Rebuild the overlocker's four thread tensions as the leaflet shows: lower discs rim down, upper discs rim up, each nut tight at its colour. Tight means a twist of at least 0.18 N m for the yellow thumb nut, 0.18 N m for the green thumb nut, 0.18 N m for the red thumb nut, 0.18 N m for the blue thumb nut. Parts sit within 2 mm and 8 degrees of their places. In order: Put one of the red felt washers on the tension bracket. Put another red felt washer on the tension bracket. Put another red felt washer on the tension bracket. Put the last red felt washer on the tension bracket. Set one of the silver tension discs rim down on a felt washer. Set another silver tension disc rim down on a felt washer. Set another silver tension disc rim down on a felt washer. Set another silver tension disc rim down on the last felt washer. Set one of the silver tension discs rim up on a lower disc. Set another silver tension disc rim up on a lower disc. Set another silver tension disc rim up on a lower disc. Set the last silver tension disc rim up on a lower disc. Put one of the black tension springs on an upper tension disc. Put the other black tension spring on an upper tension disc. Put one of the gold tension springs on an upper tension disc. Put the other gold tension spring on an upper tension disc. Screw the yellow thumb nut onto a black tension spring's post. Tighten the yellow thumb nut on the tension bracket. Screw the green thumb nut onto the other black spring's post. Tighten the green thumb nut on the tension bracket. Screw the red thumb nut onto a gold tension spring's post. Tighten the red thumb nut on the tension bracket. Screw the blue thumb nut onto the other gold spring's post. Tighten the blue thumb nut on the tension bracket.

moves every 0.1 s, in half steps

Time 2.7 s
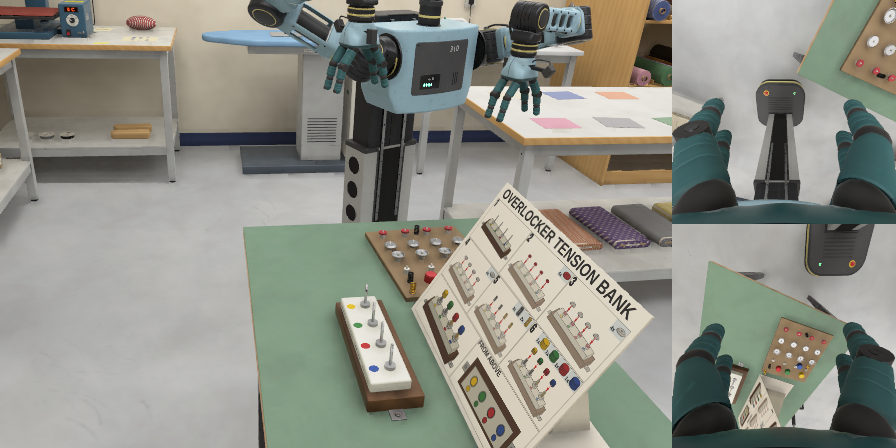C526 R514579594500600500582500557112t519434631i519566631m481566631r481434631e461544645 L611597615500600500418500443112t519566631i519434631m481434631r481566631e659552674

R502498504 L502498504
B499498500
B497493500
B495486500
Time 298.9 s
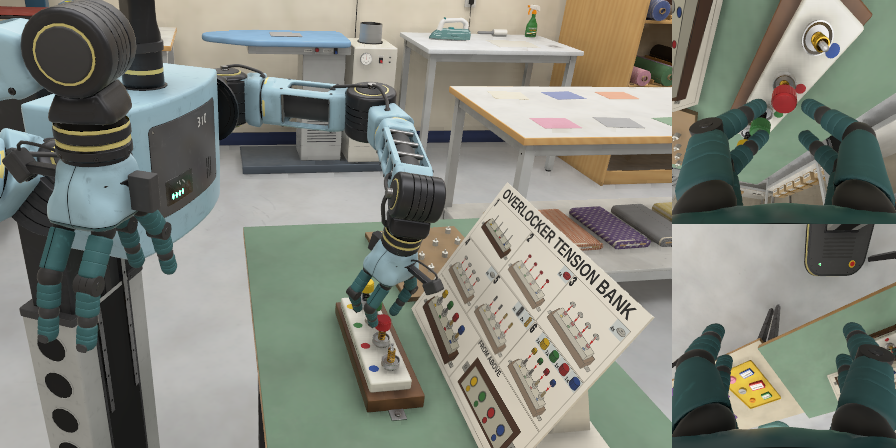C526 R450579371500600500528500596112t519434631i519566631m481566631r481434631e377543377 L521639459483597519426500432033t519524631i519475631m481476631r481524631e517576524

L490498485501334502500e509502547
L497498484499334503500e506498550
L499498485498334501500e506496555
L504498485498336501500e503488554
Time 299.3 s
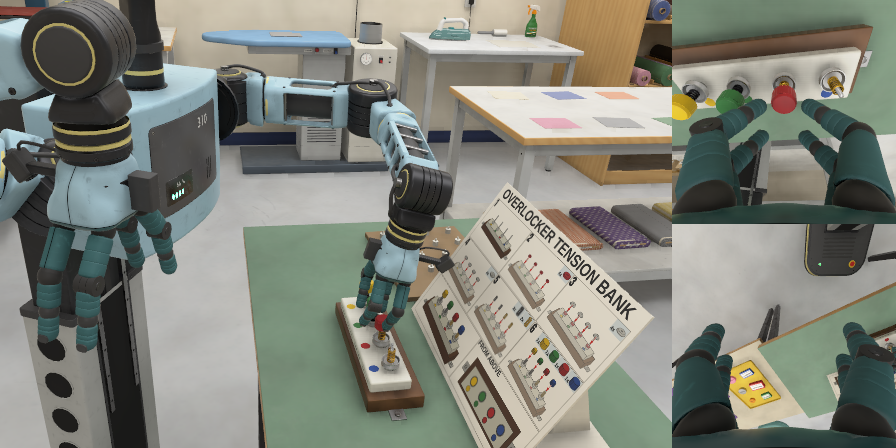C526 R450579371500600501528500596112t519434631i519566631m481566631r481434631e377544377 L520639455475597496518500402033t519524631i519475631m481476631r481524631e518576532

L507498486498336501500e502488550
L512498488498336501500e500482542
L514498491499334503500e498476534
L515498495498334501500
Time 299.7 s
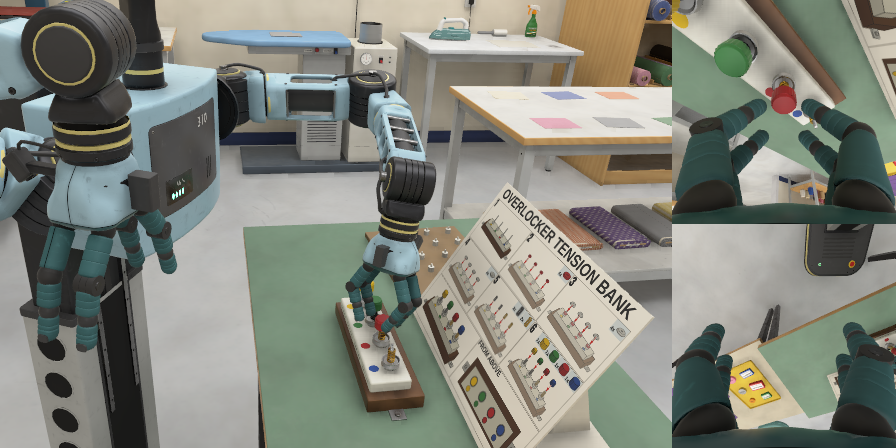C526 R450579371500600501528500596112t519434631i519566631m481566631r481434631e377543377 L522639452488597478588500453033t519524631i519475631m481476631r481524631e518573539

L517498499498336501500
L517502503498336501500
L517506508498336501500
L515510513497334499500
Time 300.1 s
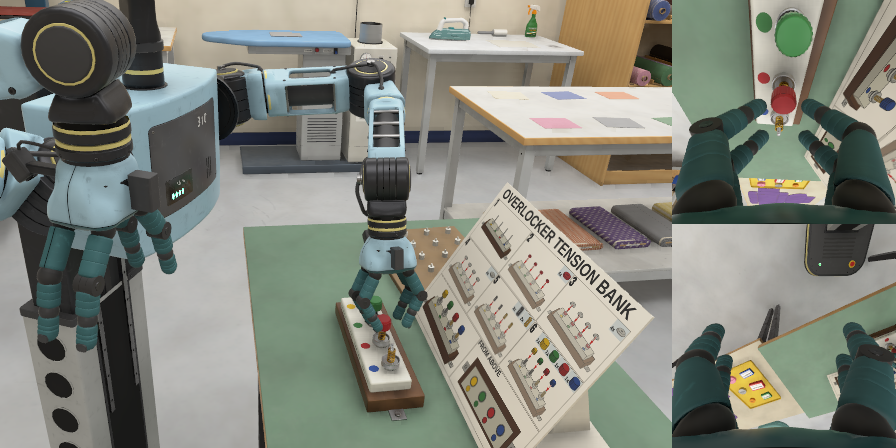C526 R450579371500600500528500596112t519434631i519566631m481566631r481434631e377543377 L525639452507597476596500529033t519524631i519475631m481476631r481524631e518568539

L513510514497342499500t499495500i500506500m500505500r500495500e497484457
L509508514497380499500t499498500i500502500m500502500r500499500e497488461
L504504509499426498500t500495499i500508498m500508498r500492498
L501500506499464498500t500496500i500505500m500504500r500496500
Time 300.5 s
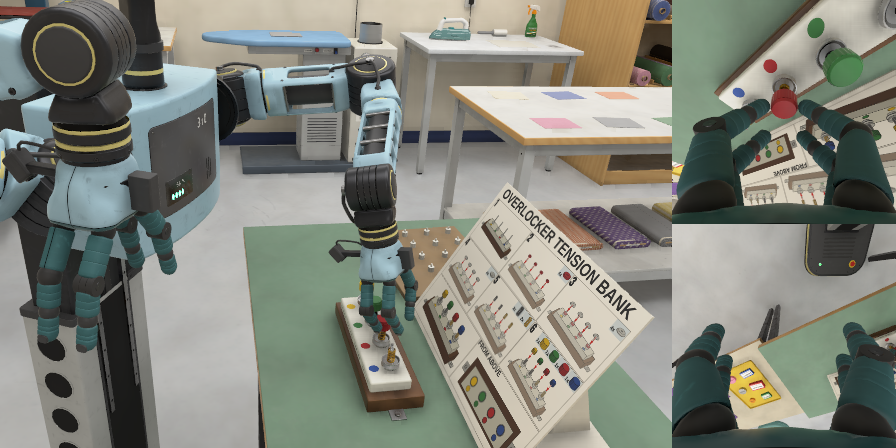C526 R450579371500600500528500596112t519434631i519566631m481566631r481434631e377544377 L528641454523597488544500590026t518521631i519479631m481479631r481521630e517566534

Lm500504500
Lt500502501i500498501m500503501r500498501
L499500503500508500500m500503501r500497501
L496500497501550502500m500503501r500496501
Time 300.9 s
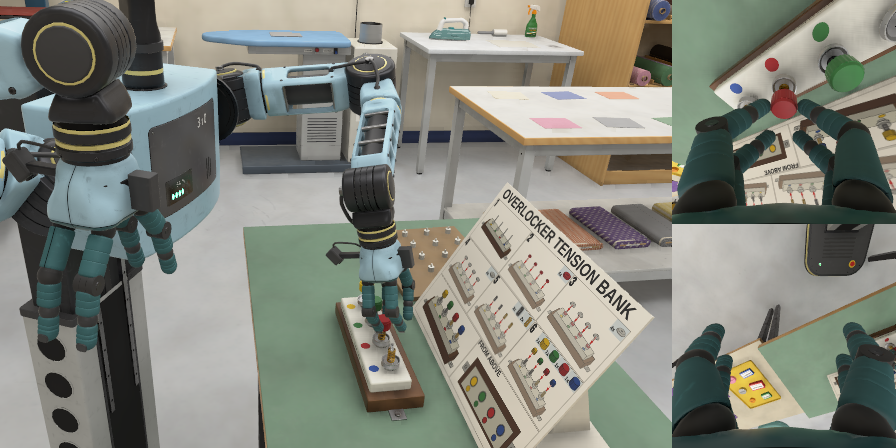C526 R450579371500600500528500596112t519434631i519566631m481566631r481434631e377544377 L528641454524597490539500592026t519521631i519479631m481484631r481517631e517566533

L492500493501598502500t500494498i500509497m500505498r500494498
L487498491500636500500t500488496i500518494m500512494r500488494
L485498492498654501500t500495500i500505500m500501500r500499500
L482498495497662499500t500498500i500504499m500503500r500497500
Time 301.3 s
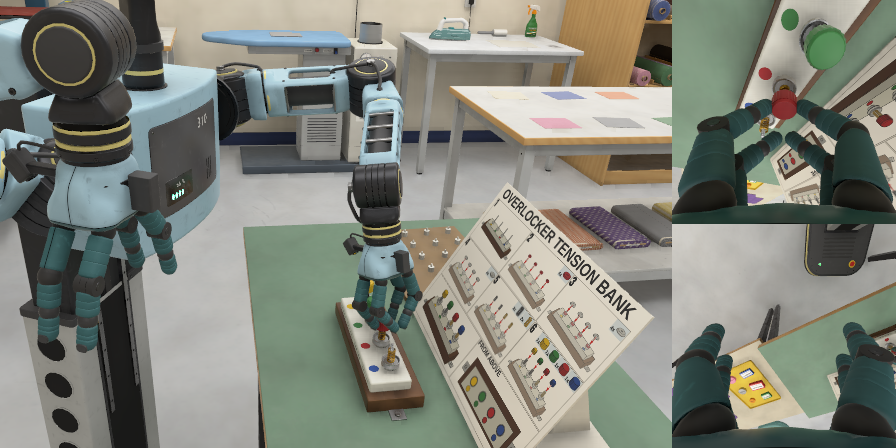C526 R450579371500600500528500596112t519434631i519566631m481566631r481434631e377544377 L526641452513597479585500553020t519518631i519482631m481491628r481508628e518568538

L479498499497664499500t500493498i500512496m500507498r500493498
L479500503497666499500t500488495i500520491m500515493r500485493
L481500507498666501500
L481498511498666501500t500487495i500520491m500513494r500487494
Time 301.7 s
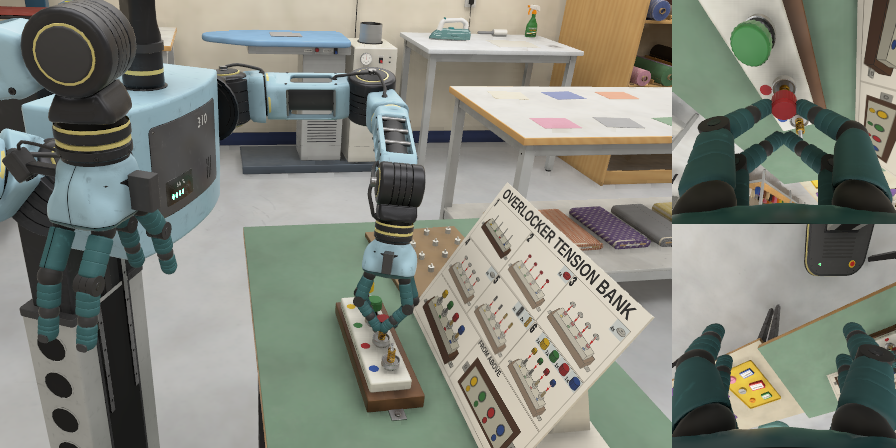C526 R450579371500600500528500596112t519434631i519566631m481566631r481434631e377544377 L523641452491597477595501468019t519517630i519483631m481494628r481506628e518573540

L483498515498666501500t500488496i500520492e502520462
L486498518498666501500e499512452
L490498520498666501500m500512494r500488494
L494498520498666501500
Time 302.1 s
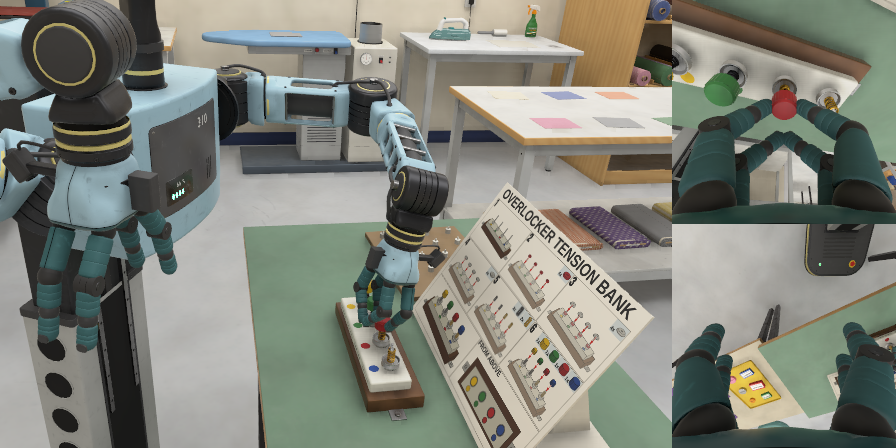C526 R450579371500600500528500596112t519434631i519566631m481566631r481434631e377543377 L520641454475597492534501406019t519517631i519483631m481494628r481505628e518576533

L498498523500666500500
L501498521500666500500
L505498520500666500500
L510498517500664500500
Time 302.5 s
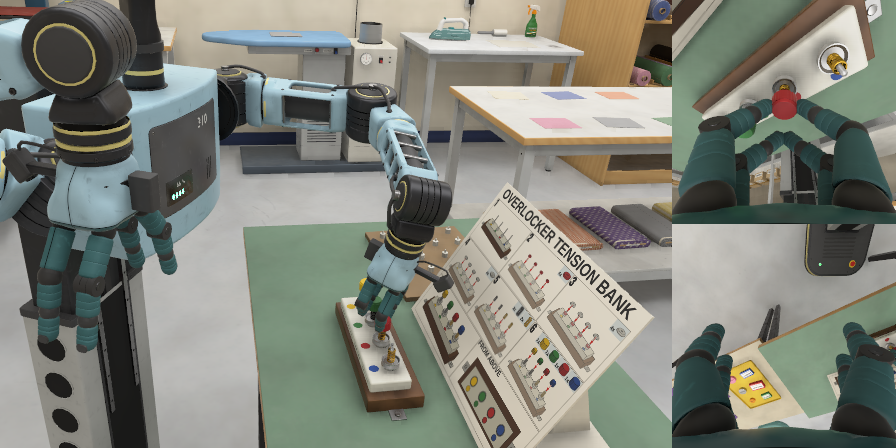C526 R451579371500600500528500596112t519434631i519566631m481566631r481434631e377543377 L521641458478597514447500415019t519518631i519483631m481494628r481505628e517577525

L514498516500664500500
L517498512500664500500
L517498508500666500500
L517498503500666500500e499476498
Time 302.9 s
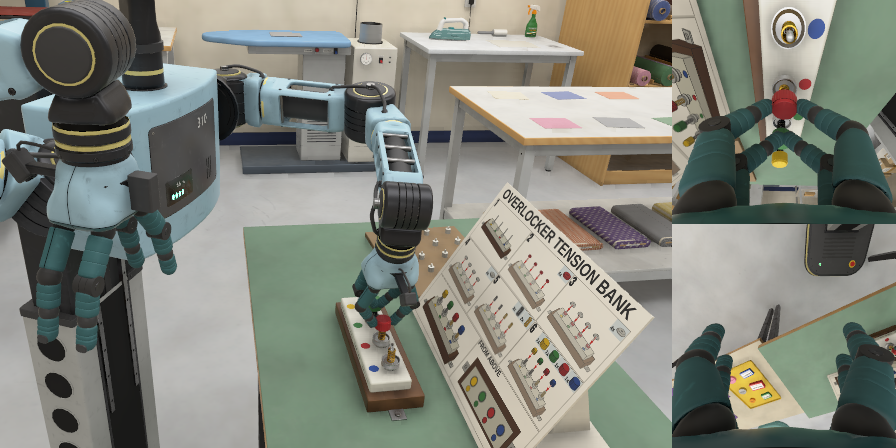C526 R450579371500600500528500596112t519434631i519566631m481566631r481434631e377543377 L524641460497597525401500488019t519517631i519483631m481494628r481505628e517575521

L517498499500666500500
L515498495500666500500
L514498491500664500500
L510498489500664500500
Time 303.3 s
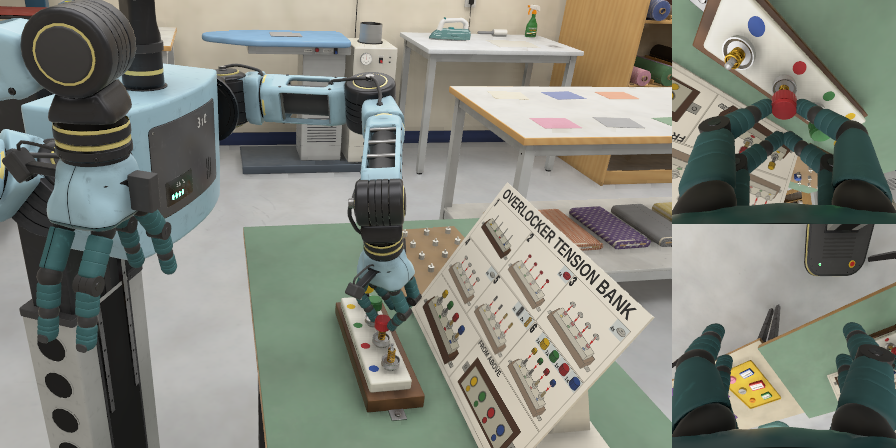C526 R450579371500600500528500596112t519434631i519566631m481566631r481434631e377544377 L527641459518597518429500570018t519517631i519483631m481494628r481505628e517571524

L507498486499658498500t500491497i500515494m500509496r500491496
L504498489499620498500t500497499i500505498m500503498r500497498
L502498495499574498500t500501500i500499500m500499500r500501500
L501498497500534500500t500503500i500497500m500497500r500503500
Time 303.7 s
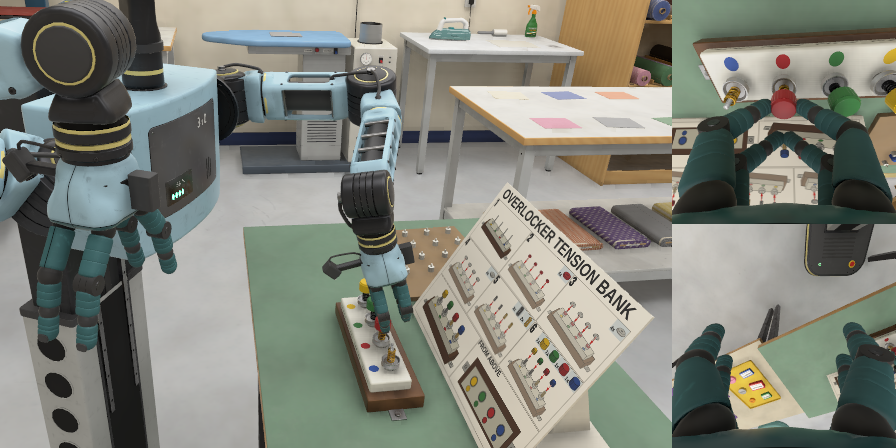C526 R450579371500600500528500596112t519434631i519566631m481566631r481434631e377544377 L528641456526597502492501600021t519518631i519481631m481493629r481506629e518570530

Lt500505500i500496500m500495500r500505500
Lt500508500i500493499m500487501r500513501
Lt500506500i500496500m500486502r500514502
Lt500501500i500498500r500512502
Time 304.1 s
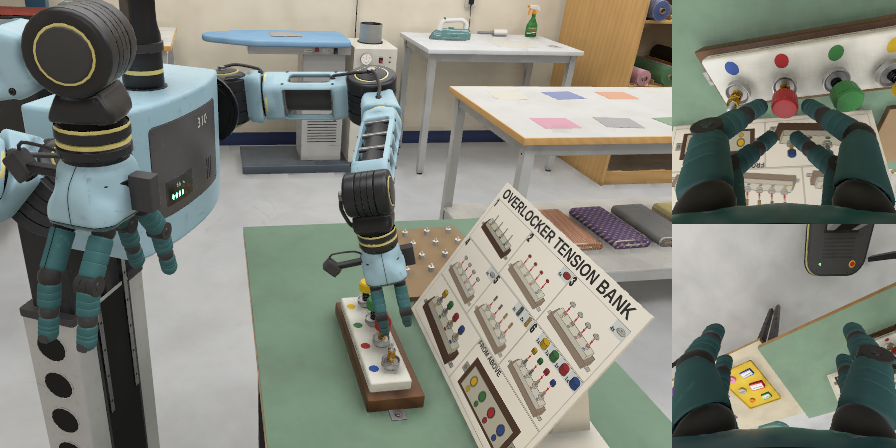C526 R450579371500600501528500596112t519434631i519566631m481566631r481434631e377544377 L528641456526597500497500600032t519524631i519476631m481486629r481514629e518570530

Lm500493501
L498498505500492500500
L498494510500452500500
L496490515500404500500
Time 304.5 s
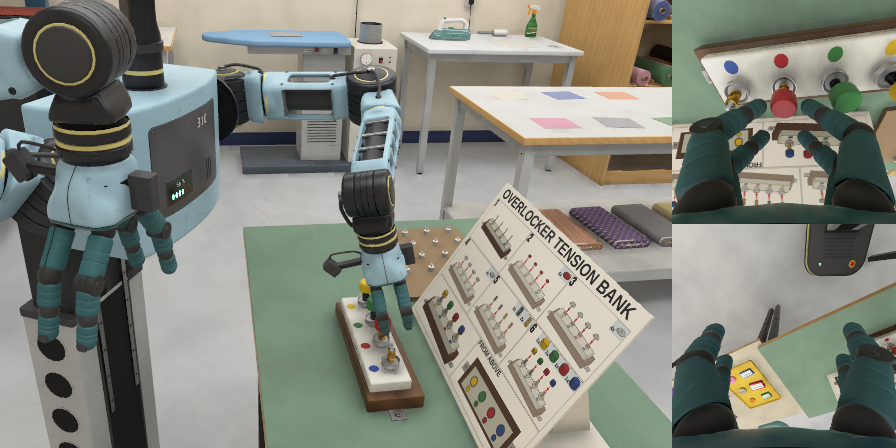C526 R450579371500600500528500596112t519434631i519566631m481566631r481434631e377544377 L528641456525597502491500600032t519524631i519475631m481477631r481523631e518570530

L492488517500364500500r500501500
L488488517502346499500
L483490515502340499500
L482494513502338499500
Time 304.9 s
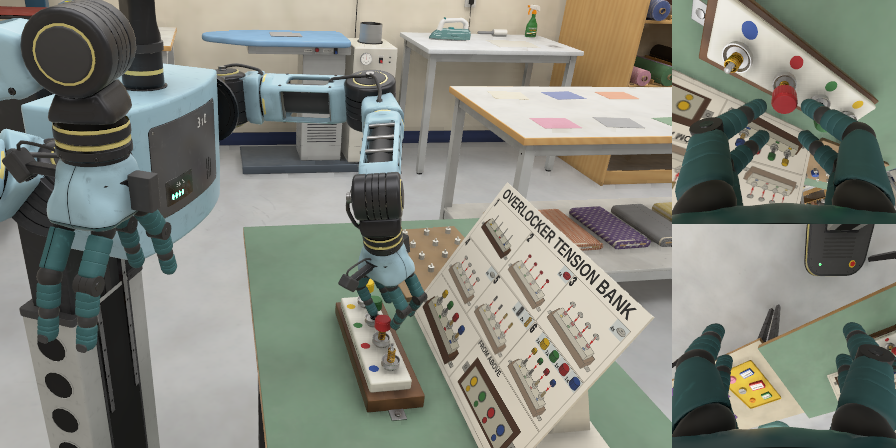C526 R450579371500600500528500596112t519434631i519566631m481566631r481434631e377544377 L527639459516597519425500566032t519524631i519476631m481476631r481524631e517571524

L481496511500336500500e496510478
L479498508499336498500e498512487
L479500503502336499500
L479500497502336499500
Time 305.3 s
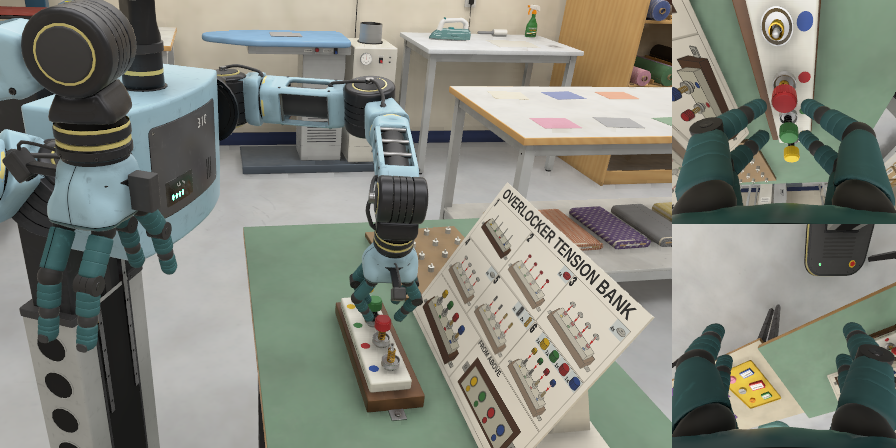C526 R450579371500600500528500596112t519434631i519566631m481566631r481434631e377544377 L523639460495597525402500483032t519524631i519476631m481476631r481524631e517573521

L481500493500336500500
L484498490500338500500
L488498488500336500500
L491498486500336500500
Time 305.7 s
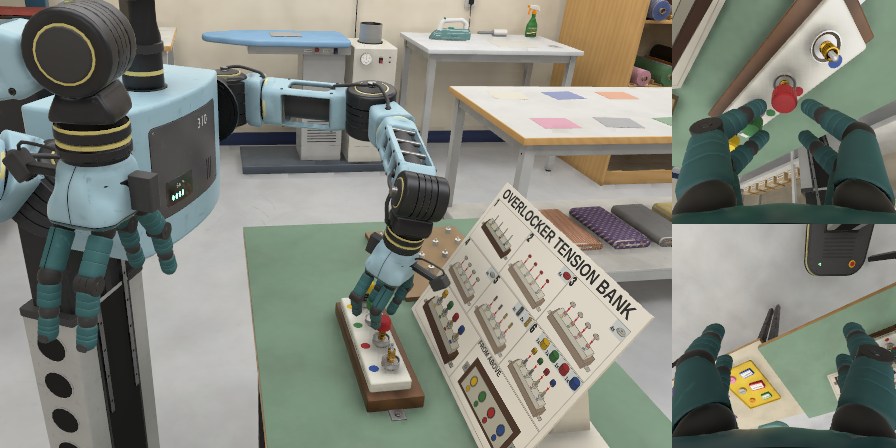C526 R450579371500600500528500596112t519434631i519566631m481566631r481434631e377544377 L521639458479597515442500419032t519524631i519476631m481476631r481524631e517576525

L496498482500336500500e505494553
L500498482498336501500
L503498483498336501500
L507498486498336501500
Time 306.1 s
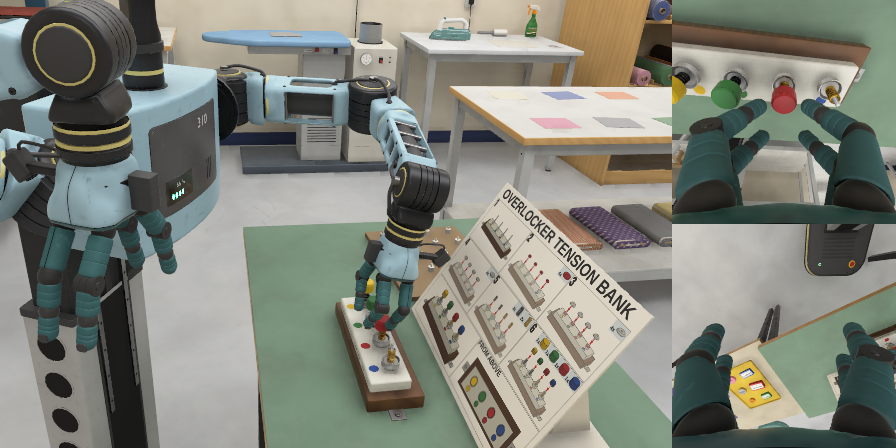C526 R450579371500600501528500596112t519434631i519566631m481566631r481434631e377544377 L520639454477597491538500407032t519524631i519476631m481476631r481524631e518575534

L510498489499336503500
L514498491498338501500
L517498494498338501500
L517500499498336501500
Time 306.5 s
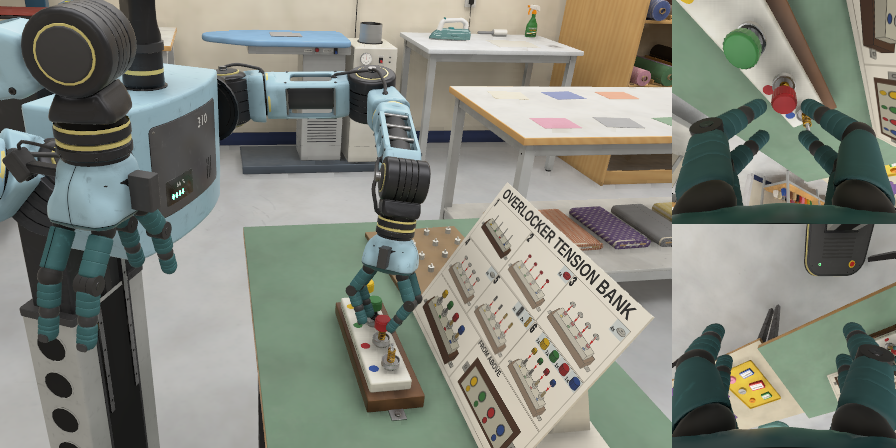C526 R450579371500600500528500596112t519434631i519566631m481566631r481434631e377544377 L522639452490597477592500460032t519524631i519476631m481476631r481524631e518571540

L517502503496336502500
L517504508498336501500e496464478
L514508511498336501500
L513512514497344499500t499495500i500506500m500505500r500495500
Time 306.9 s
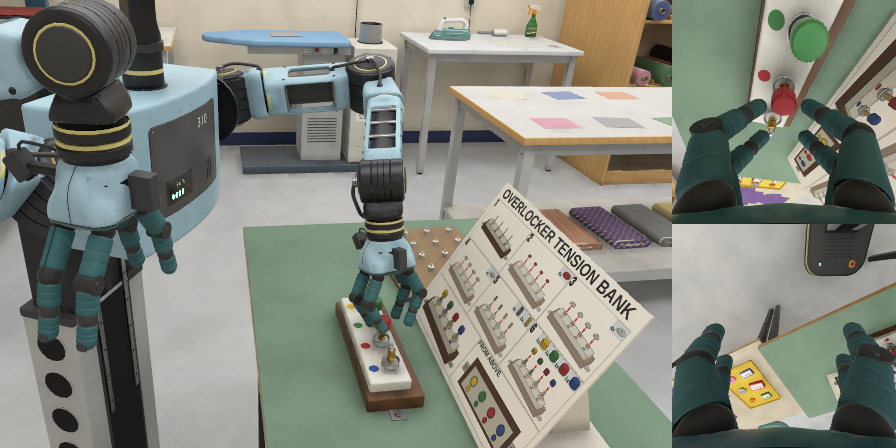C526 R450579371500600500528500596112t519434631i519566631m481566631r481434631e377544377 L526640452514597479583500556032t519524631i519476631m481476631r481524631e517566538

L510508511499380498500t499489500i500512500m500511500r500489500
L504504509499426498500t500489500i500512500r500489500
L503500505499464498500t500499500i500502500m500501500r500498500
L500500504t500493496i500513494m500509495r500491495
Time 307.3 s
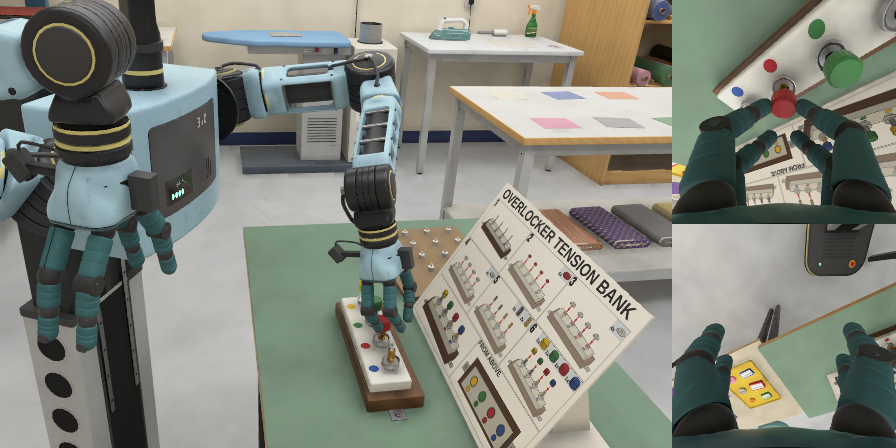C526 R450579371500600500528500596112t519434631i519566631m481566631r481434631e377544377 L528641454523597489544500590021t518518632i519481632m481485631r481515631e517565533

Lt500485492i500525487m500519489r500481489
Lt500481491i500530484m500525486r500475486
Lm500518490r500482490
Lt500480492i500531484m500516492r500484492
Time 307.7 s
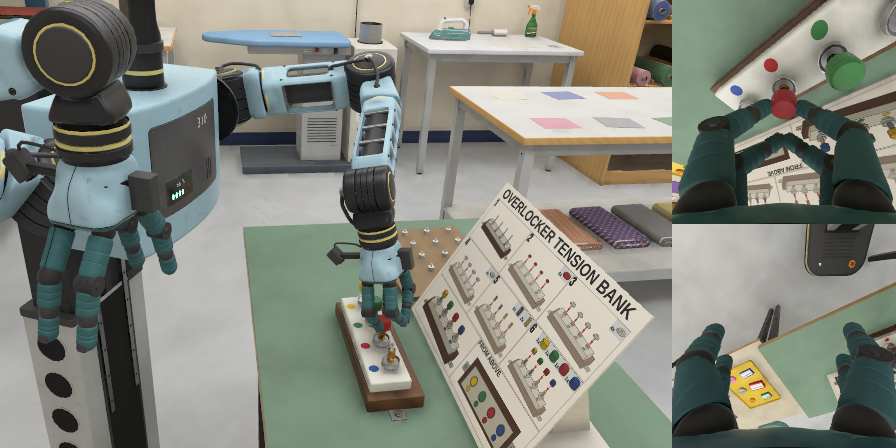C526 R450579371500600500528500596112t519434631i519566631m481566631r481434631e377544377 L528641454524597489542500591018t518517630i519483631m481495626r481505626e517565533

hold
hold
L495498498501548502500
L490498494501594502500
L487498491500634500500
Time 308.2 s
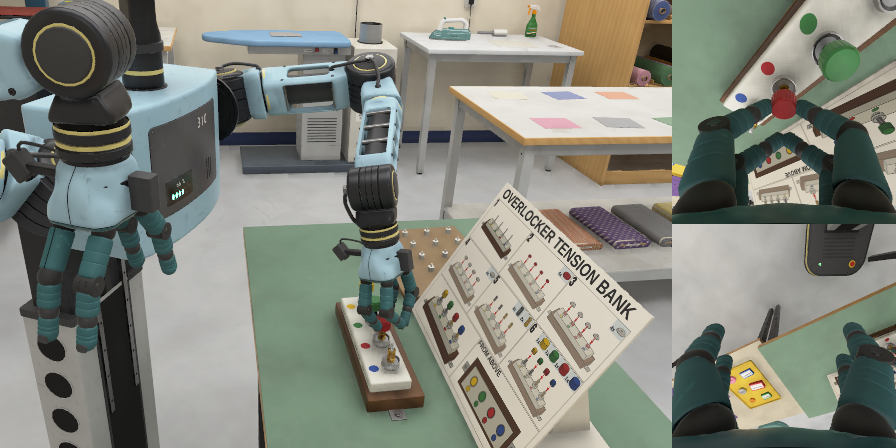C526 R451579371500600501528500596112t519434631i519566631m481566631r481434631e377544377 L527641453519597484566500575018t518517630i519483631m481495626r481505626e517565535

L483498492500648500500
L480498496499654498500
L480498500498656501500
L479498503498658501500
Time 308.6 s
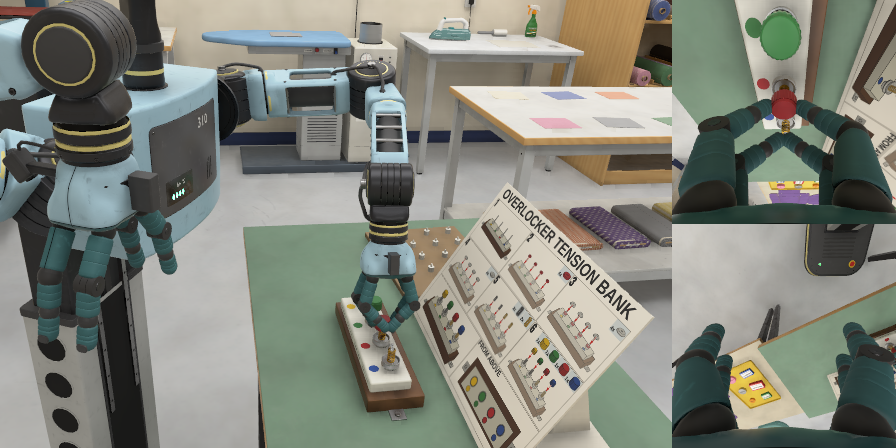C526 R450579371500600501528500596112t519434631i519566631m481566631r481434631e377544377 L524641452500597475600500503018t518517630i519483631m481495626r481505626e518570540

L481498507498658501500
L481498511498658501500e501524479
L483498515498656501500
L486498518498656501500
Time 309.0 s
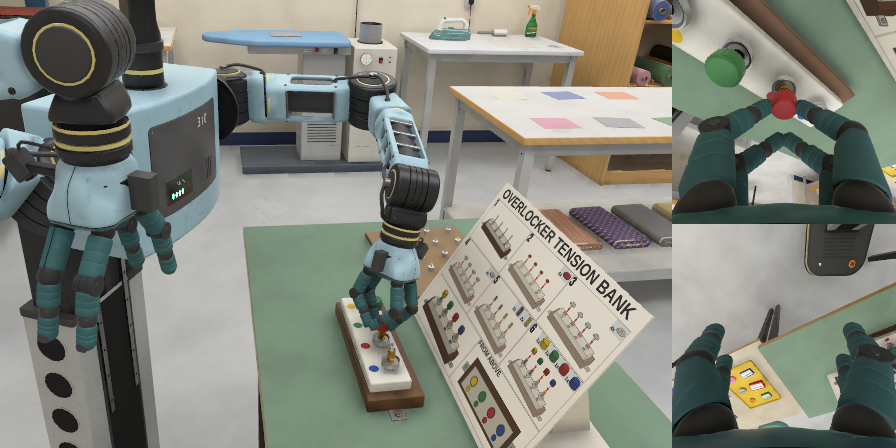C526 R450579371500600500528500596112t519434631i519566631m481566631r481434631e377543377 L521641453481597483568501427018t518517630i519483631m481495626r481505626e518574537

L489498519498656501500
L492498521500658500500
L497498521500658500500
L501498521500658500500
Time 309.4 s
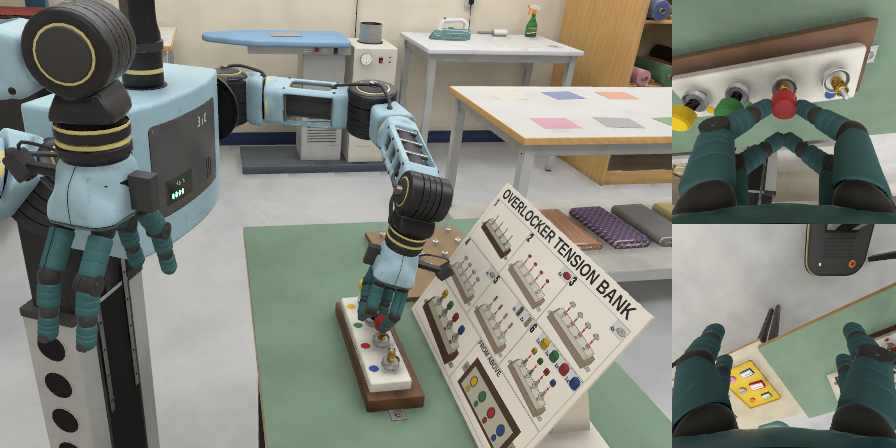C526 R450579371500600500528500596112t519434631i519566631m481566631r481434631e377543377 L520641456474597503489501401018t518517630i519483631m481495626r481505626e518576530

L506498522500656500500
L509498520500656500500
L512498516500656500500
L515498513500656500500
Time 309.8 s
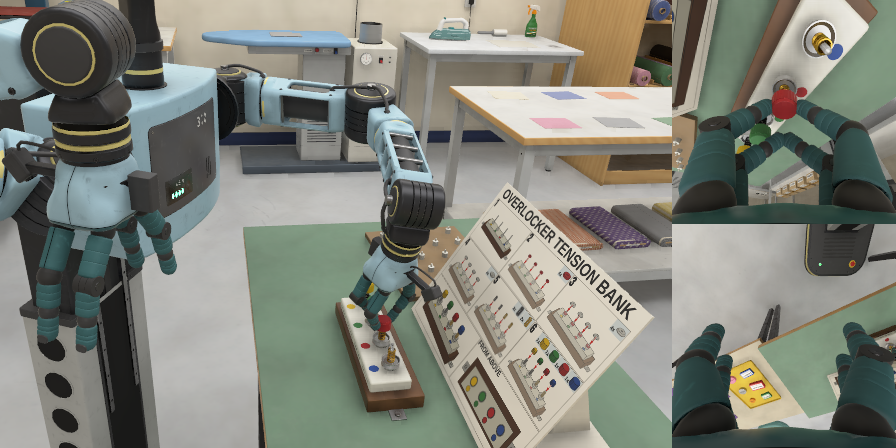C526 R450579371500600500528500596112t519434631i519566631m481566631r481434631e377543377 L522641459485597521418500442018t518517630i519483631m481495626r481505626e517576523

L516498510500656500500e495478480
L516498506500656500500
L517498503500654500500
L515498499500640500500
